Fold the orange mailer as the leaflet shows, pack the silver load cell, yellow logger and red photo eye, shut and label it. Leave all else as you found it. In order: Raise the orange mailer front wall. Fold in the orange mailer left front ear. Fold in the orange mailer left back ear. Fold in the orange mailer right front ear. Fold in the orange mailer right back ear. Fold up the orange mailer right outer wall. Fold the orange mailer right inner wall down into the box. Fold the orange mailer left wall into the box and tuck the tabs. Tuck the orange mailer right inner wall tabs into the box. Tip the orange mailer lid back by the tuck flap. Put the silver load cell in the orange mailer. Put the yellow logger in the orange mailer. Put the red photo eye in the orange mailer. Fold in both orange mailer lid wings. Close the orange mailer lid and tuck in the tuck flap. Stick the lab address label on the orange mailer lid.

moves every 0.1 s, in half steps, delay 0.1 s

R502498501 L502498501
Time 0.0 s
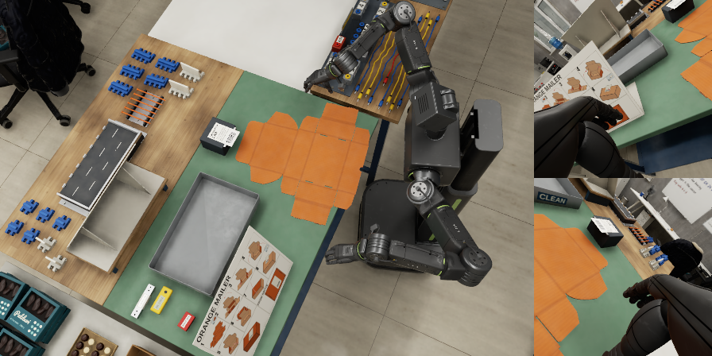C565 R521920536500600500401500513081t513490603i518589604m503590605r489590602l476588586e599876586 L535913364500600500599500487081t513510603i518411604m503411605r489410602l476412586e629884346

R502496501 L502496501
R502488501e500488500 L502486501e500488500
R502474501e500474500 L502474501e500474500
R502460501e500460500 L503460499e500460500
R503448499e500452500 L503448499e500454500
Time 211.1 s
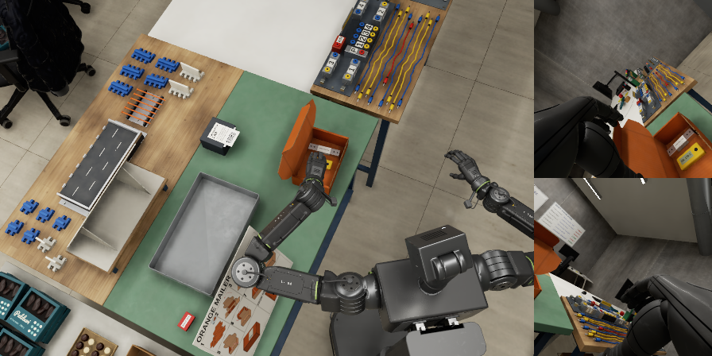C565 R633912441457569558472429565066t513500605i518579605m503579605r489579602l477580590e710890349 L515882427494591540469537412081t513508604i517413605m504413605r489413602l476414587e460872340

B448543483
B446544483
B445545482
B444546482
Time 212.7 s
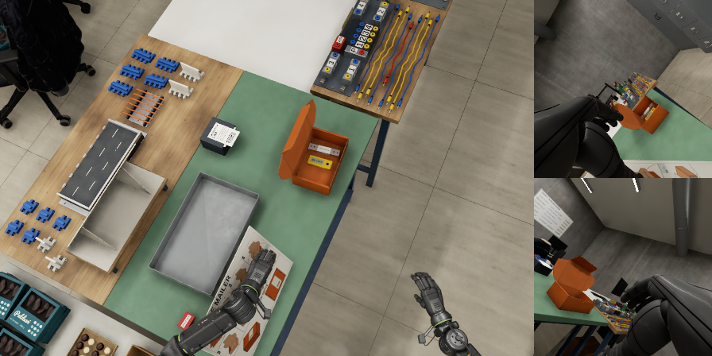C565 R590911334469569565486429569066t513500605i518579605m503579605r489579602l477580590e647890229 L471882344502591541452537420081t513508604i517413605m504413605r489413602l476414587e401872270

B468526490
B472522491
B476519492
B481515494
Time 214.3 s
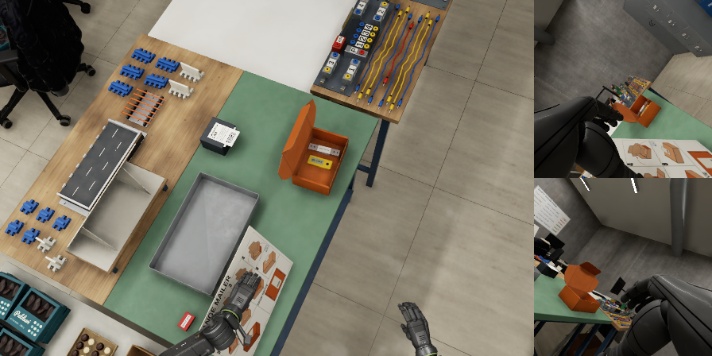C565 R579911313472569567489429569066t513500605i518579605m503579605r489579602l477580590e629890203 L460882328504591541449537422081t513508604i517413605m504413605r489413602l476414587e385872255

hold
L451500494
L401504489503500499500
L364504487
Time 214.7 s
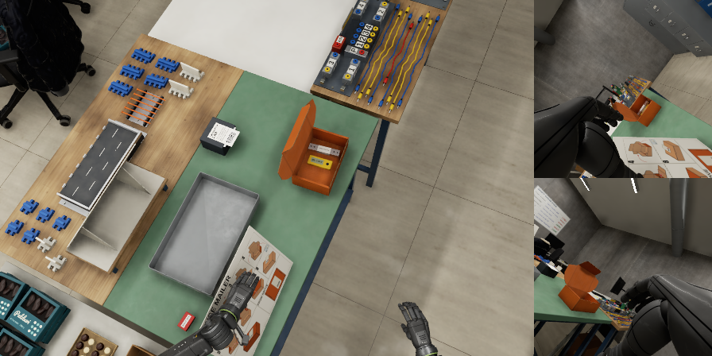C565 R579912314472569566489429569066t513500605i518579605m503579605r489579602l477580590e629890202 L457883328504591541449537422081t513508604i517413605m504413605r489413602l476414587e384872254

L354504484505500498500
L353502485
L356504487504500500500
L358504488503500499500e496452411
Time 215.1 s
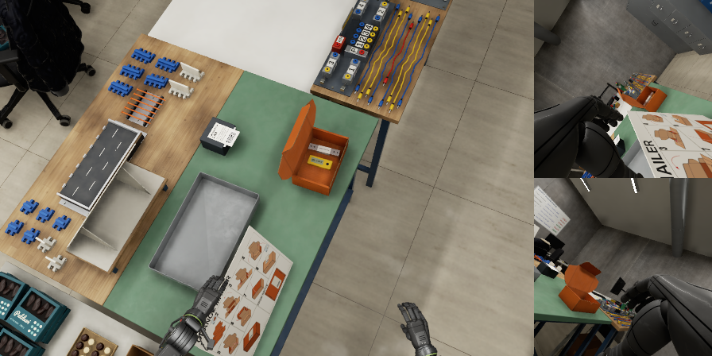C565 R578911313472569567489429569066t513500605i518579605m503579605r489579602l477580590e629890202 L431884326505590543449539424081t513508604i517413605m504413605r489413602l476414587e376861230

L356506487503500499500e501468428
L357514486e501490444
L365532485500500500500
L391564486490502501500
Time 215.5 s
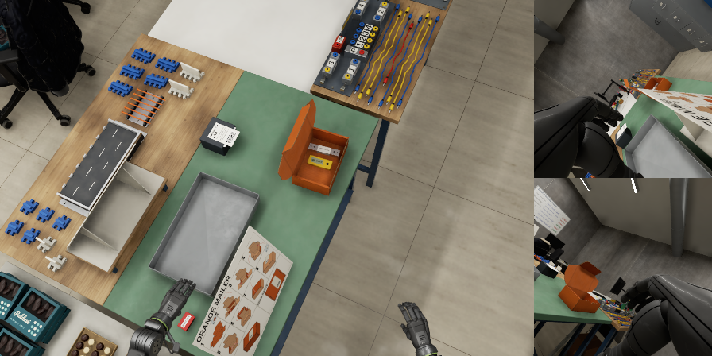C565 R579911313472569567489429569066t513500605i518579605m503579605r489579602l477580590e629890203 L406886324506590544449540424081t513508604i517413605m504413605r489413602l476414587e376854216

L423598487483502502500
L457622488476502503500
L479634488473500503500
L492640489470500504500
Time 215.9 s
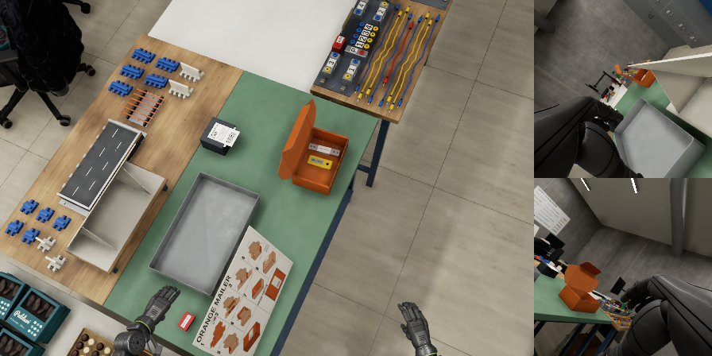C565 R578911313472569567489429569066t513500605i518579605m503579605r489579602l477580590e629890203 L393903322506594534448532421081t513508604i517413605m504413605r489413602l476414587e375857216

L497642489470500504500
L498642492473502503500
L498640495473502503500
L498640499475500504500
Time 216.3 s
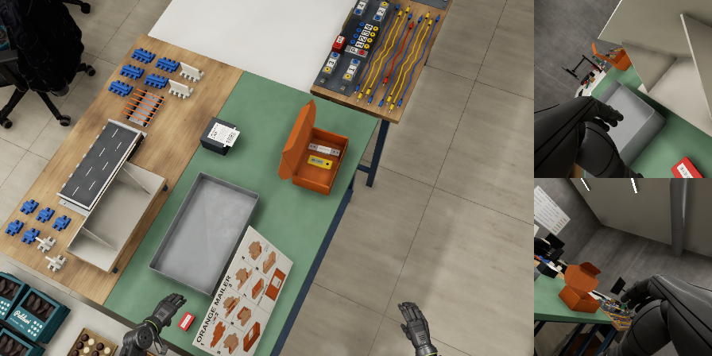C565 R578911313472569567489429569066t513500605i518579605m503579605r489579602l477580590e629890203 L392928320504598518447517417081t513508604i517413605m504413605r489413602l476414587e375861224

L500634500476500503500
L500594500485500503500
hold
hold
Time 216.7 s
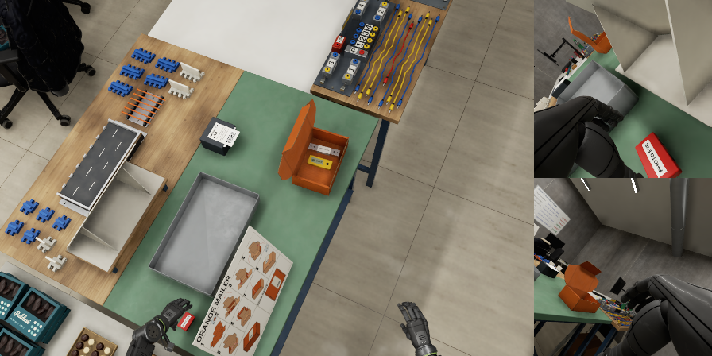C565 R578911314472569566489429569066t513500605i518579605m503579605r489579602l477580590e629890203 L392949320503600505447506416081t513508604i517413605m504413605r489413602l476414587e377869235

L500498496
hold
L499502497t500495501i500502501m500502500r500502500l500502501
L500524491500496500500t500493501i500504501m500504500r500505500l500504502
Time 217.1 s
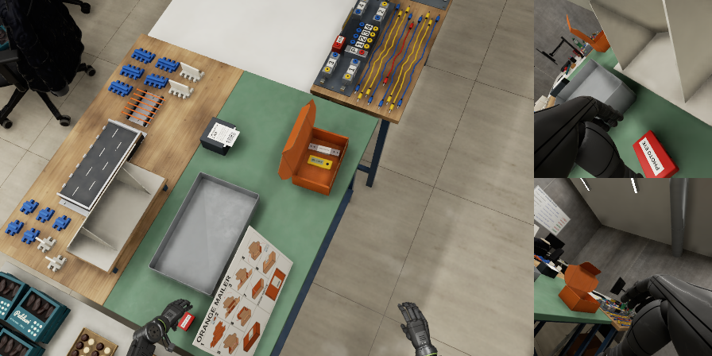C565 R578911313472569567489429569066t513500605i518579605m503579605r489579602l477580590e629890203 L392950320503600505447505416081t513508604i517413605m504413605r489413602l476414587e377870236

L502548483i500504500m500505500
L502556483500496500500t500496500i500503500m500505500r500505500
L501550489t500497500i500503500m500505500r500505500l500502501
L500530496t500497500i500504500m500505500r500505500
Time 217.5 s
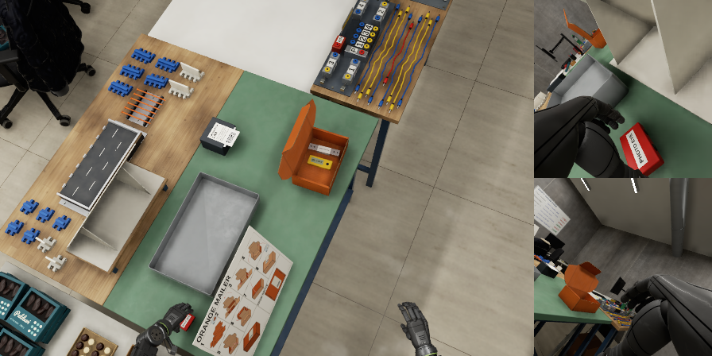C565 R578911313472569567489429569066t513500605i518579605m503579605r489579602l477580590e629890203 L392958318503600505448505415069t513500605i517418606m504419605r489419602l476418589e377872237

Lt500497500m500505500r500505500l500502501
L501502498t500497500i500503500m500505500r500505500l500503501
Lt500497500i500503500m500505500r500505500l500504502
Lt500497500i500503500m499505500r500505500
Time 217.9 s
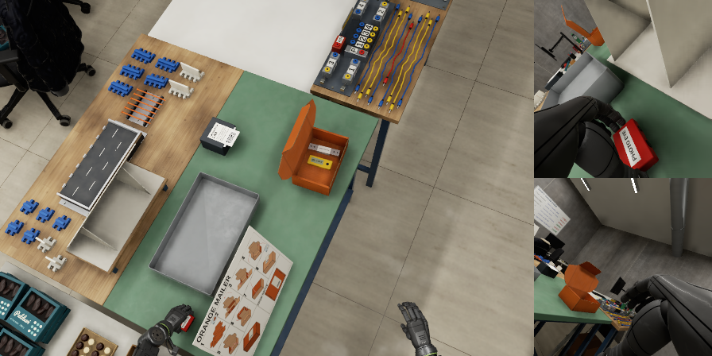C565 R578911313472569567489429569066t513500605i518579605m503579605r489579602l477580590e629890203 L392960318503600505449505414061t513497605i517423606m504425605r489426602l477421590e378873238

Lt500501500i501503500m499500500r500505500l500507501
Li501503500r500505500l500507501
Li500503500m500499500r500505500l500506500
Lt500501500i500503500r500505500l500505500
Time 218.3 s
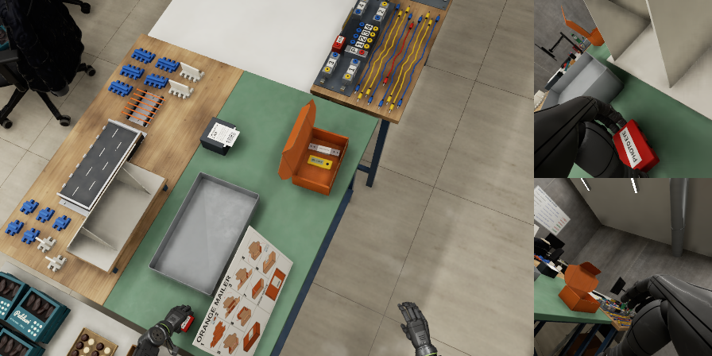C565 R578911313472569567489429569066t513500605i518579605m503579605r489579602l477580590e629890203 L392960318503600505449505414059t513498605i518426606m503426605r489432602l477429592e378873238

L501496498i500504500r500505500l500505500
L501482498t500496500i500501500m500501500r500497500l500498500
L501458498t500489500i500502500m500503499
L501418498503498499500t500483500i500505500m500504500
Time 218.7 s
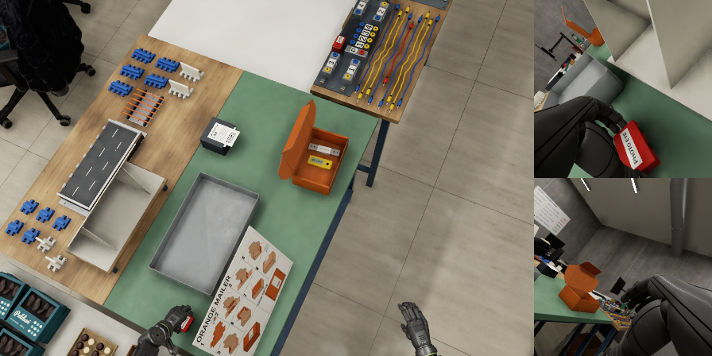C565 R578911313472569567489429569066t513500605i518579605m503579605r489579602l477580590e629890203 L392959318503600505449505414059t513498605i518428606m503426605r489434602l477432592e378873238

L502380496507498499500i499507500m500504500
L503356495514498499500t501486499i499510499m500506499r500501500l500502500
L504348493523498496500
L505346496527498497500
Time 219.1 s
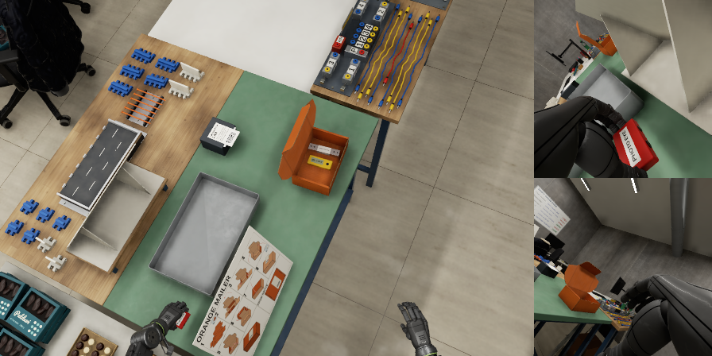C565 R578911313472569567489429569066t513500605i518579605m503579605r489579602l477580590e629890203 L392939318503599510450510414056t513495605i517427605m503427605r489432602l477431592e376865230

L504348500530496496500i500509500e498462433
L505348503531496494500
L508348507531494494500
L515352506531494494500
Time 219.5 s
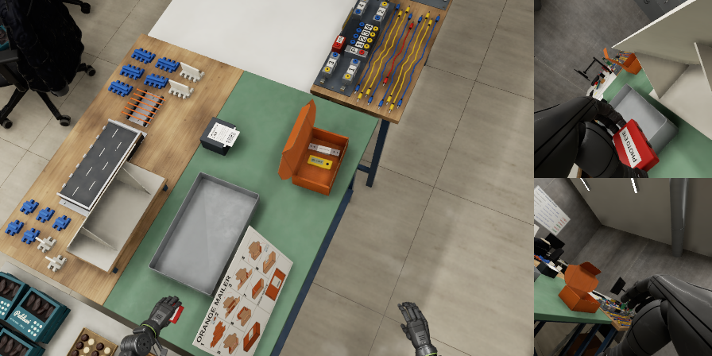C565 R578911313472569567489429569066t513500605i518579605m503579605r489579602l477580590e629890203 L393912319504596528452526416056t513496605i518428605m503427605r489432602l477432592e375857218

L531358510528492495500
L565384511523492495500
L601414515515492497500
L632448513506494497500e502474533
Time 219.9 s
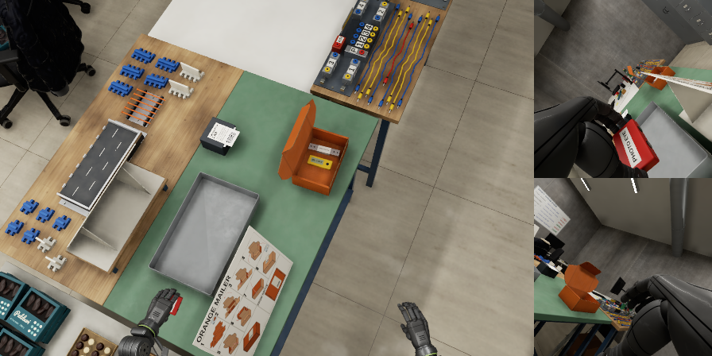C565 R578911313472569567489429569066t513500605i518579605m503579605r489579602l477580590e629890203 L400889321505590542457540419056t513496604i518428605m503427605r489432602l477432592e376853211

L648474513500496496500e498504558
L652486515498496495500e492548578
L649490516497494496500
L649490516499492497500
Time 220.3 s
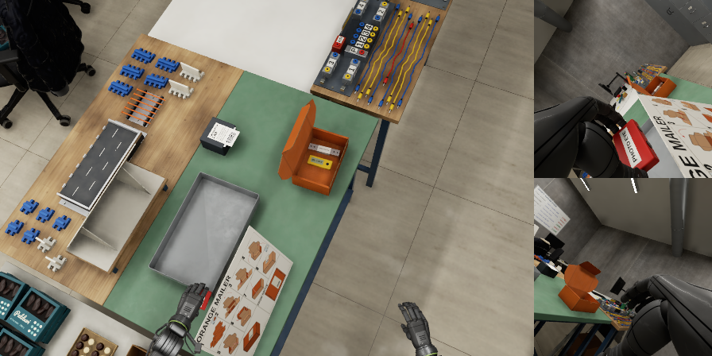C565 R579911313472569567489429569066t513500605i518579605m503579605r489579602l477580590e629890203 L425884324505591542460540418056t513496604i518428605m503427605r489432602l477432592e376852220

L650490514499492497500
L650490514499492497500
L642490512497494496500
L599492507
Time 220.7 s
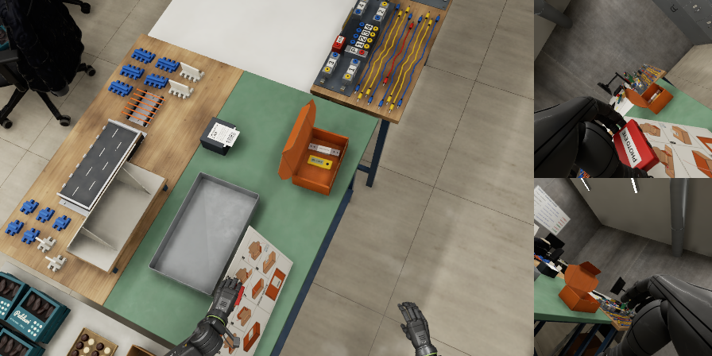C565 R578911313472569567489429569066t513500605i518579605m503579605r489579602l477580590e629890203 L451883327504591541464540416056t513496604i518428605m503427605r489432602l477432592e379870244

L552496501
hold
hold
hold
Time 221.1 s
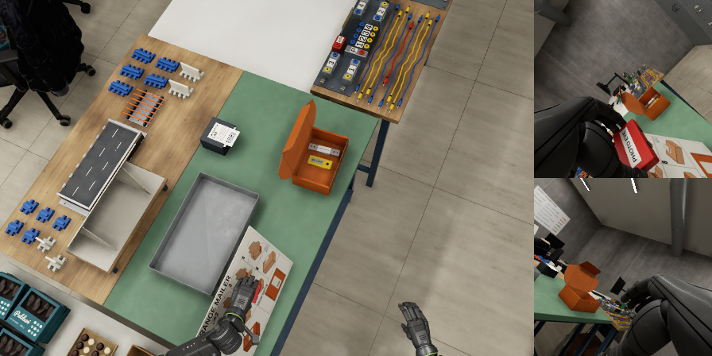C565 R579911313472569567489429569066t513500605i518579605m503579605r489579602l477580590e629890202 L461882328504591541465540415056t513496604i518428605m503427605r489432602l477432592e387878258

hold
hold
L501500498
L499502497
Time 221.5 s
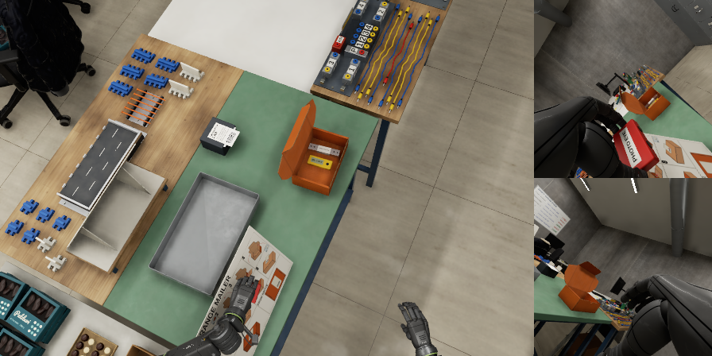C565 R579912313472569567489429569066t513500605i518579605m503579605r489579602l477580590e629890203 L461882328504591541465540415056t513496604i518428605m503427605r489432602l477432592e387878258

hold
hold
hold
hold
Lt500485500m501505500 B501498501
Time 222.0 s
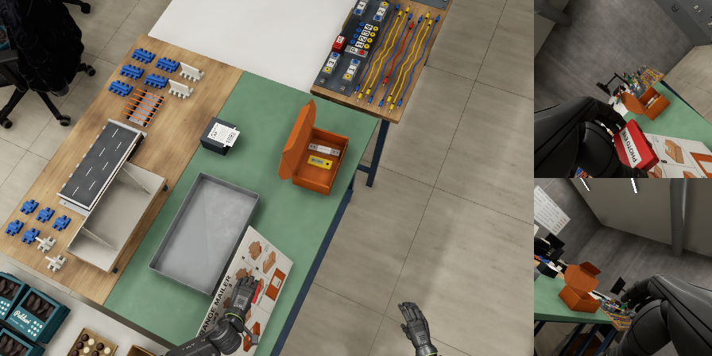C565 R579911313472569567489429569066t513500605i518579605m503579605r489579602l477580590e629890203 L461883328504591541465540415056t513496604i518428605m503427605r489432602l477432592e387878258

B503495504
B505491507
B507487510
B510483512
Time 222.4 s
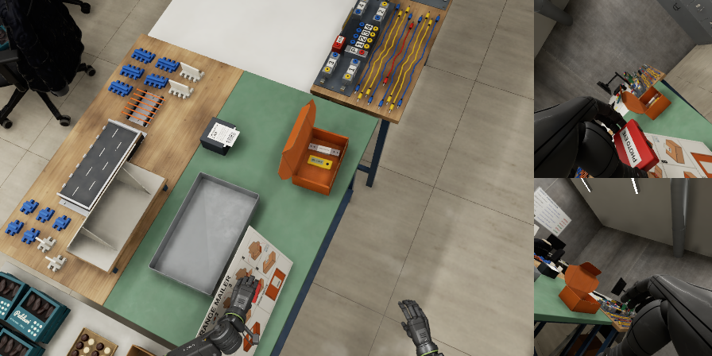C565 R579911316471569566488429569066t513500605i518579605m503579605r489579602l477580590e631890205 L461883328504591541467540414056t513496605i518428605m504427605r489432602l477432592e388878258

B512479515
B514476518
B516473520
B518469522
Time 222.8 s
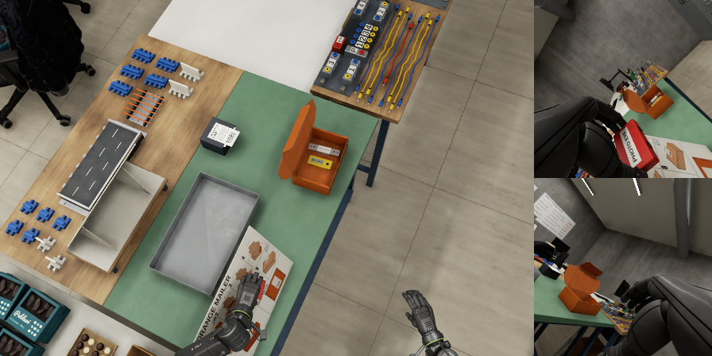C565 R584911324468569565484429569066t513500605i518579605m503579605r489579602l477580590e639890215 L465883331502591541471540413056t513495605i518428605m504427605r489432602l477432592e395878257

B520466525
B522463528
B523460530
B525457532
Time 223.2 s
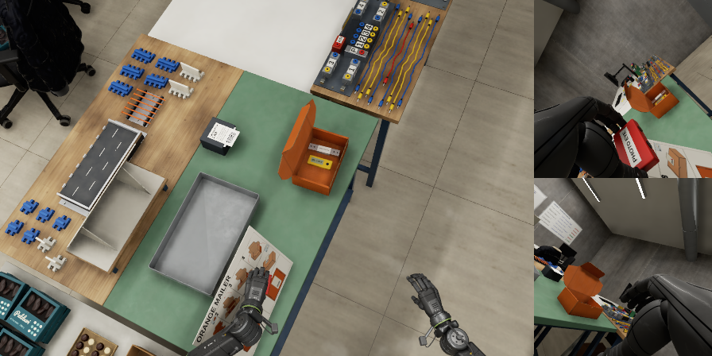C565 R589911337463569562479429567066t513500605i518579605m503579605r489579602l477580590e653890232 L471883335499591541478540411056t513495605i518428605m504427605r489432602l477432592e406878256

B527454534
B529452536
B531449538
B532447540
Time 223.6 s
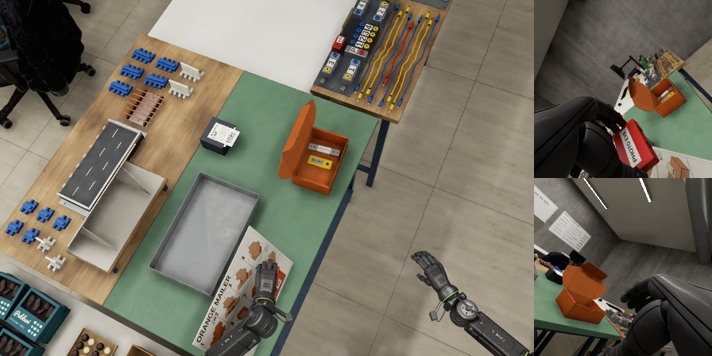C565 R595911356457569558472429565066t513500605i518579605m503579605r489579602l477580590e669890257 L478883341494591541487540409056t513495605i518428605m504427605r489432602l477432592e421878255

B533445541
B534444542
B536442544
B537440545
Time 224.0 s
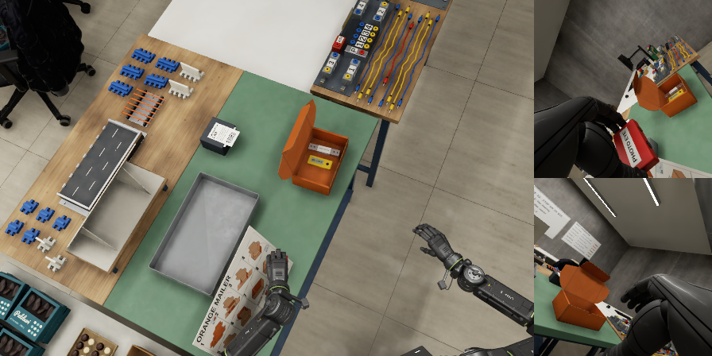C565 R600911379450569552464429561066t513500605i518579605m503579605r489579602l477580590e685890290 L485883350489591539499540408056t513495605i518428605m504427605r489432602l477432592e439878257

B537438546
B538438547
B539437548
B539436548
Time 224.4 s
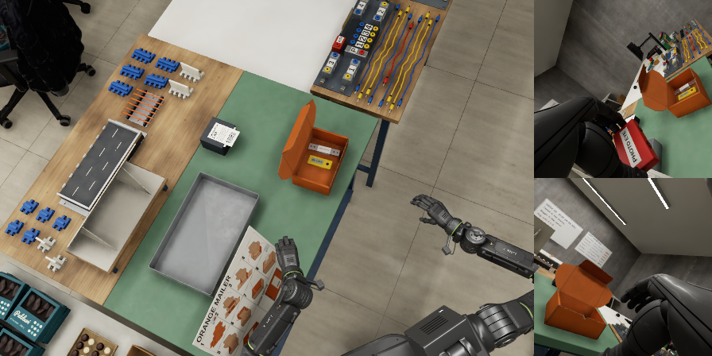C565 R601911405443569544456429555066t513500605i518579605m503579605r489579602l477580590e698890329 L491883360484591538512540409056t513495605i518428605m504427605r489432602l477432592e459878262

B539435548
B540436548
Lt502485500m499505500 B540436548
B539436548
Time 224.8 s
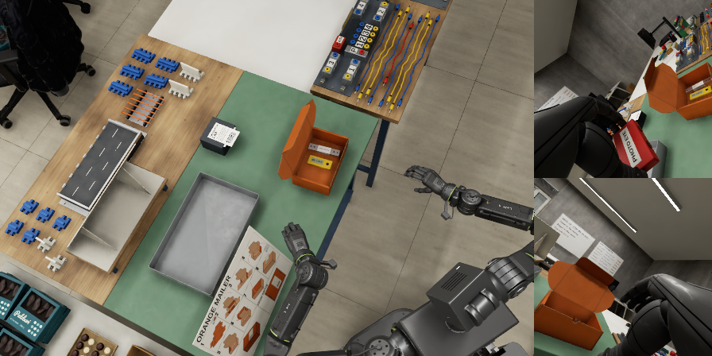C565 R599911433437569535449429548066t513500605i518579605m503579605r489579602l477580590e705890371 L497883372478591535525540412056t513495605i518428605m504427605r489432602l477432592e479878270

B539436548
B539436548
Lt500486499 B538437547
B537439546
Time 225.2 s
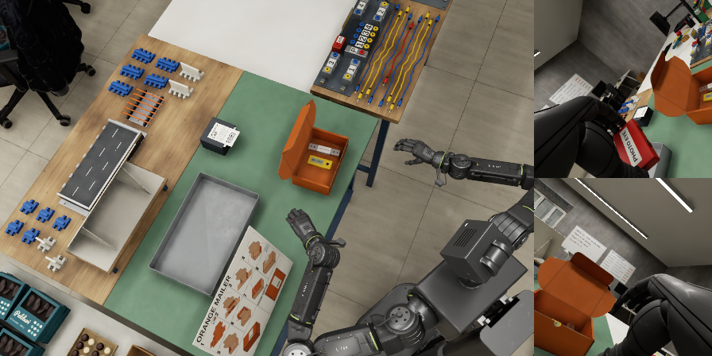C565 R592911459433569526442429540066t513500605i518579605m503579605r489579602l477580590e707890413 L500883384474591531537540416055t514495605i518427605m503427606r489432602l477432592e497878281

B537440545
B536441545
B535442544
B534444542
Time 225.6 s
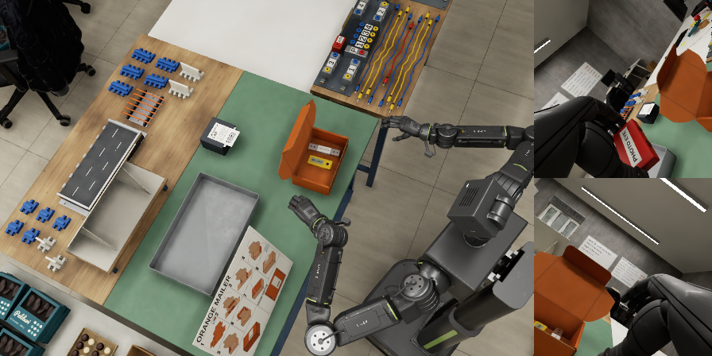C565 R582912483430569516437429532066t513500605i518579605m503579605r489579602l477580590e702890454 L502883396470591527549540422055t514495605i518427605m503427606r489432602l477432592e513878293

B532447540
Lt499486499m501505499 B531449538
B529451536
B528453534
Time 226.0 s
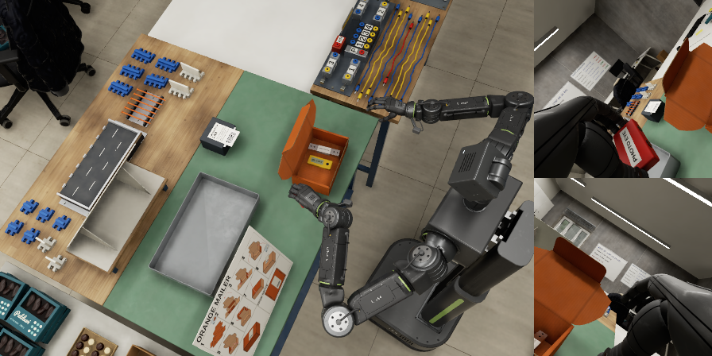C565 R572911502428569508434429524066t513500605i518579605m503579605r489579602l477580590e694890488 L502883407467591524558540428055t513496605i518428605m503427605r489432602l477432592e526878306

B526456533
B524459531
B522462528
B521465526
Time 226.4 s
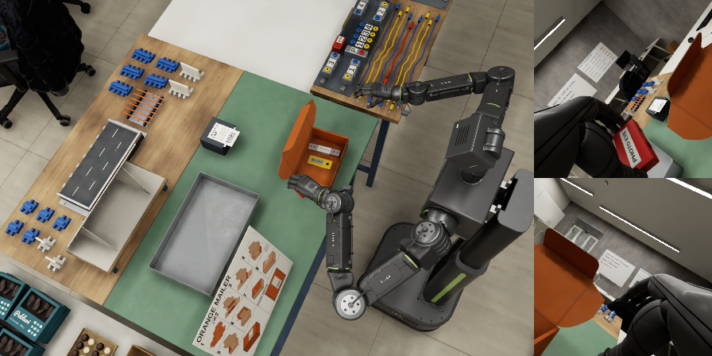C565 R561912517428569501432429517066t513500605i518579605m503579605r489579602l477580590e684890516 L501883415464591520564539434056t513496605i518428605m503427605r489432602l477432592e535878318

B519469524
B516472521
B514475518
B512478516
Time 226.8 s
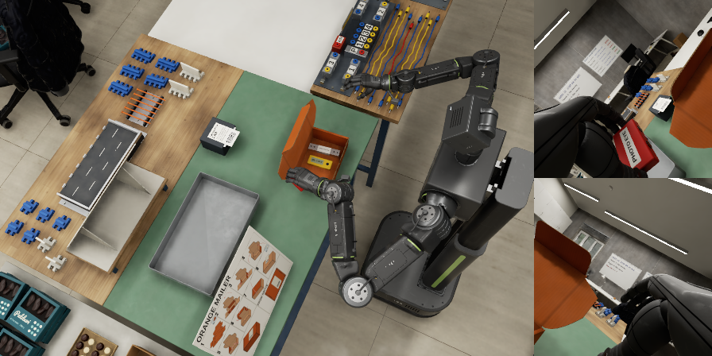C565 R552912527428569496431429513066t513500605i518579605m503579605r489579602l477580590e675890535 L500883421463591518569539439056t513496605i518428605m503427605r489432602l477432592e541878327

B510482513
B508486510
B506490507
B504494505
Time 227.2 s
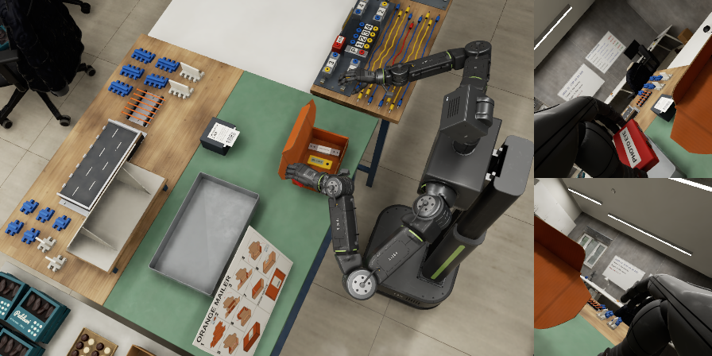C565 R548912532428569493430429510066t513500605i518579605m503579605r489579602l477580590e669890546 L499883424462591516571539441056t513496605i518428605m503427605r489432602l477432592e544878332

hold
hold
hold
hold
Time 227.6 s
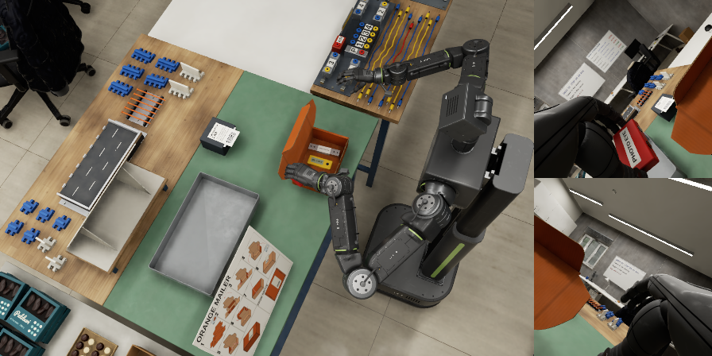C565 R547911532428569493430429510066t513500605i518579605m503579605r489579602l477580590e668890548 L499883424462591516571540442056t513496605i518428605m503427605r489432602l477432592e544878333

hold
hold
L527526531497506494500
L551554560492512489500e470520543
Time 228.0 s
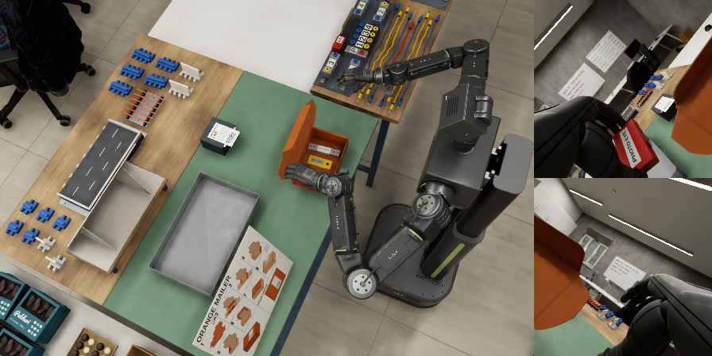C565 R547912533428569493430429510066t513500605i518579605m503579605r489579602l477580590e668890548 L499883424463591516571539442056t513496605i518428605m503427605r489432602l477432592e544878333

L570574584491518484500t501485500m500505500e459514557
L575578592489518483500e454496564
L575580592489518483500e453488570
L573582588489520483500e455488573
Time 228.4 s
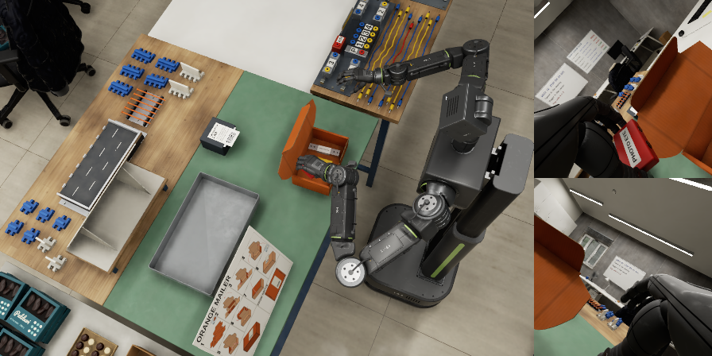C565 R547912532428569493430429510066t513500605i518579605m503579605r489579602l477580590e668890548 L510896439473595514568529433056t513496605i518428605m503427606r489432602l477432592e538880342

L555592583490520481500e464506574
L534604576488522480500e475526571
L506616565487522477500
L485624553489522478500
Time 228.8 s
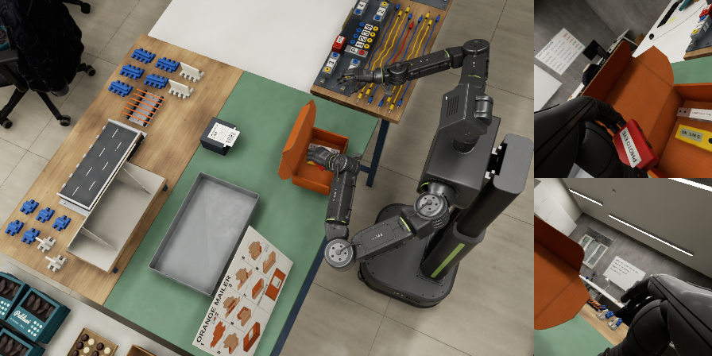C565 R547911533428569493430429510066t513500605i518579605m503579605r489579602l477580590e668890548 L519913454485598509562516423055t513495605i518428605m503427606r489432602l477432592e531881355

L468630542492518482500
L465632531495512488500
L472626519497506494500
L483616506
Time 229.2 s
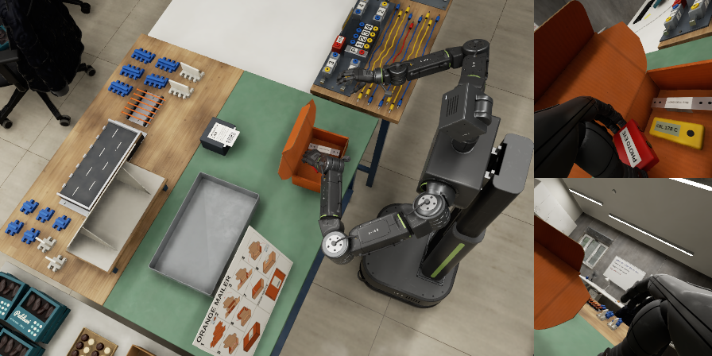C565 R547912533428569493430429510066t513500605i518579605m503579605r489579602l477580590e668890548 L515936461497600504555505417055t513495605i518428605m503427606r489432602l477432592e531889363

L493608501
L497600496502500501500
L500576496
L500550496
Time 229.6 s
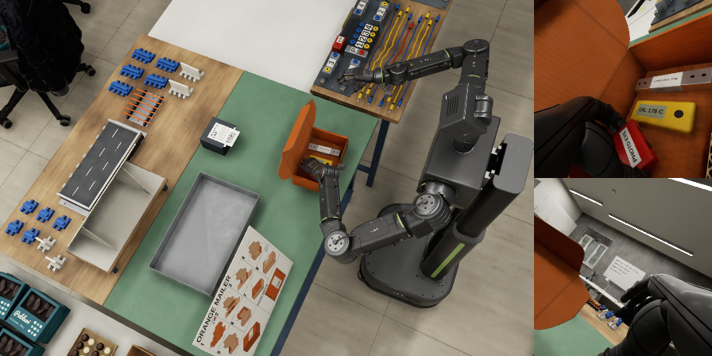C565 R547911533428569493430429510066t513500605i518579605m503579605r489579602l477580590e668890548 L513955462498600504555505416055t513495605i518428605m503427606r489432602l477432592e534898366

L499524497
L499510497
hold
hold
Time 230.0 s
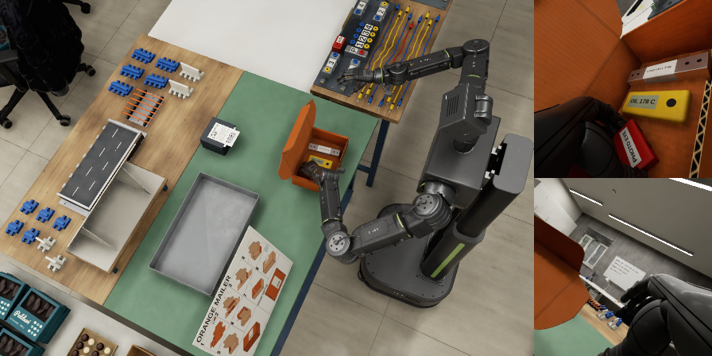C565 R547911533428569493430429510066t513500605i518579605m503579605r489579602l477580590e668890548 L513960462497600504555505416055t513495605i518428605m503427606r489432602l477432592e535901367

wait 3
L502498496
hold
L502498496
hold
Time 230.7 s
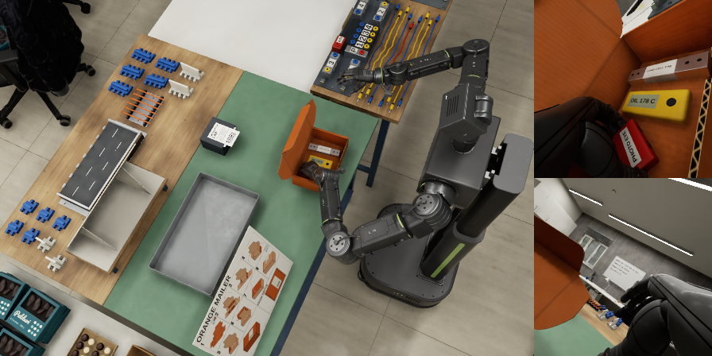C565 R547911533428569493430429510066t513500605i518579605m503579605r489579602l477580590e668890548 L513960462497600504555505416055t513495605i518428605m503427606r489432602l477432592e535901367

Lt502485499i500509500m499505499
hold
R502498496497500501500t500497500i500503500m500503500r500503500l500503499 L501498498t501489500i500507500m500504500
R503502495487500502500t500491499i500509500m500509500r500508500l500507497 L501496498t499497500i500503500m501501500
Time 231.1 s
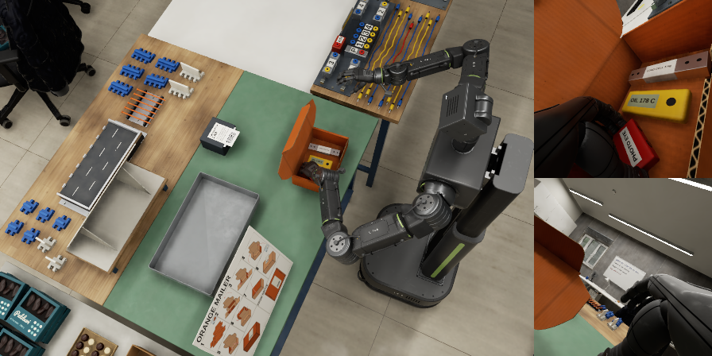C565 R547911533428569493430429510066t513500605i518579605m503579605r489579602l477580590e668890548 L513960462497600504555505416055t514495605i518427606m502427605r489432602l477432592e535901367

R505504491474502502500t500490498i500509499m500511500r500511500l500507496 Lt499501500i500499500m501500500r500499500l500499500
R504506489464502503500i500506499l500506497 L501494498t499501500m500499500r500498500l500498500
R505506487461504504500t500497499 L501484498t500501500i500498500m500498500r500497500l500497500
R505508487461504504500 L501446498t500502500i500498500m500497500r500497500l500497500
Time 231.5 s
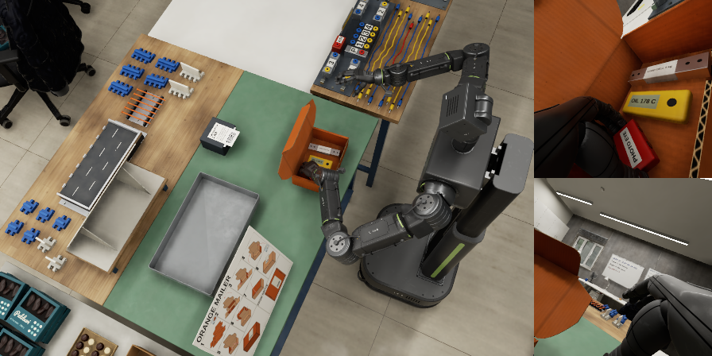C565 R547912531427566483431430521081t512490603i518587605m503590605r489590602l477588586e668893546 L513959462497600504555505416059t513498605i518426606m503426606r489431602l477430592e535901367

R505508487461502504500 L501404498t500505500i500493500m500493500r500493500l500493499
R505508487461502504500 L501374498t500511499i500490500m500488500r500484500l500486495
R505508487461502504500 L503368490t500511499i500488499m500487500r500482500l500486494e477440483
R505508487461504504500 L504386455509496496500e494442444
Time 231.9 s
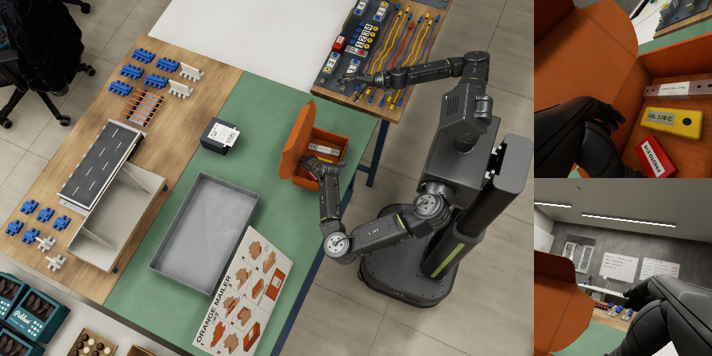C565 R548914529425559469433436538081t512489603i518589604m503590605r489590602l477588585e670900543 L513943462497600504555505416077t513506604i518416606m503416606r489419603l477419589e533896365

R505508487460504503500 L502412417519488490500
R504508484460504503500 L499440402537478482500
R504508484461502504500 L495462410553470474500
R503508486461502504500 L490476426562464470500
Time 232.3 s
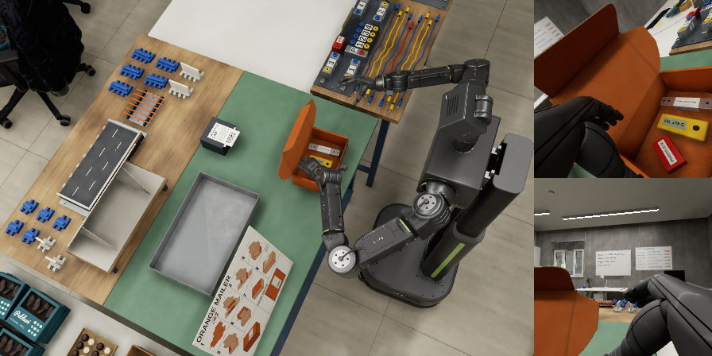C565 R548915526424548457435446555081t512489603i518589604m503590605r489590602l477588585e671906538 L513928450502598519562513423081t513510603i518412605m503410606r489410602l477412586e535887351

R504508489462502502500 L488486439565462469500
R504508489460502503500 L489490446566462468500
R505510487461504504500 L492492448567462469500
R505510487461504504500 L496492450567462469500
